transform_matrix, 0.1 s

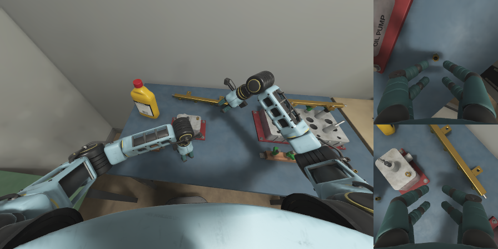R 549 -210 175, 35 30 -89, 65 -76 0, 23, tips 19 -20 131, 19 19 131, -19 19 131, -19 -19 131. L 357 -3 52, 0 0 -100, -91 -41 0, 26, tips 19 21 131, 19 -21 131, -19 -21 131, -19 21 131. Base. Head -3 56. Camera 125 -5 648, 56 -3 -83, -5 -100 0
right matrix: 0.671 0.652 0.353 0.549 0.579 -0.758 0.300 -0.210 0.463 0.004 -0.886 0.175; gripper: 0.023; thumb: 0.019 -0.020 0.131; index: 0.019 0.019 0.131; middle: -0.019 0.019 0.131; ring: -0.019 -0.019 0.131
left matrix: 0.409 -0.913 -0.001 0.357 -0.913 -0.409 0.004 -0.003 -0.004 0.000 -1.000 0.052; gripper: 0.026; thumb: 0.019 0.021 0.131; index: 0.019 -0.021 0.131; middle: -0.019 -0.021 0.131; ring: -0.019 0.021 0.131
base: 0.000 0.000 0.000
head: -0.053 0.976

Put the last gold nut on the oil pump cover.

right matrix: 0.671 0.652 0.353 0.549 0.579 -0.758 0.300 -0.210 0.463 0.003 -0.886 0.175; index: 0.019 0.018 0.130; ring: -0.019 -0.020 0.131
left matrix: 0.281 -0.960 -0.002 0.360 -0.960 -0.281 0.004 -0.002 -0.005 0.000 -1.000 0.043; thumb: 0.019 0.021 0.130
